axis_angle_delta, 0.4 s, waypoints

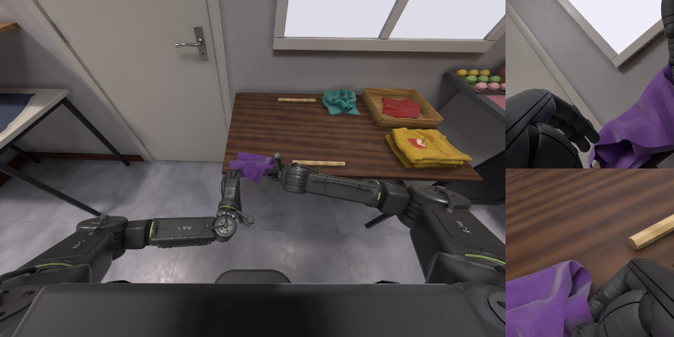R 506 -64 794, 32 67 -67, 65 -67 -36, 0, tips 12 31 105, 17 42 105, 3 41 107, -10 38 103, -23 40 91. L 475 57 788, 79 -9 -61, -61 2 -79, 27, tips 12 -20 105, 17 -59 106, 4 -59 106, -10 -59 102, -23 -61 92. Base. Head 0 54. Camera 126 0 1339, 59 0 -81, 0 -100 0

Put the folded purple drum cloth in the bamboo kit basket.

right position: 0.0 0.0 0.0; thumb: 0.2 2.0 -0.8; index: 0.0 -1.1 -0.5; middle: 0.1 -0.7 -0.3; ring: 0.0 0.0 0.0; little: 0.0 0.0 0.0
left position: 0.1 -0.3 -2.9; rotation: 0.03 -0.99 0.12 21.5; gripper: 2.7; thumb: 0.0 0.0 0.0; middle: 0.0 0.1 -0.1; little: 0.0 0.0 0.0
base: 0.0 0.0 0.0
head: 0.2 0.0
